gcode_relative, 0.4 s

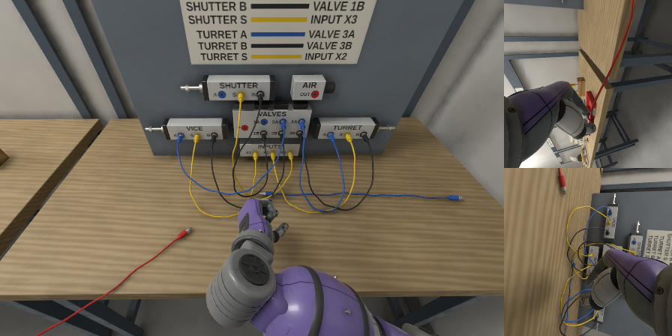R 433 -55 103, 46 -69 -56, 84 55 1, 10, tips 15 29 124, 15 64 125, 6 44 74, -10 40 66. L 151 560 129, -2 83 -56, -100 -3 -1, 2, tips 15 -35 124, 16 -58 126, 6 -45 64, -10 -43 57. Base. Head 0 45. Camera 164 0 528, 71 0 -70, 0 -100 0

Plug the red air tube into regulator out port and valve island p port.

T1 G91 G1 X2.1 Y32.9 Z-0.6 A0.0 B0.0 C2.4 S9.2
T2 G91 G1 X0.0 Y0.0 Z0.0 A0.0 B0.0 C0.0 S0.5
M100 (base) 0.0 0.3 0.0
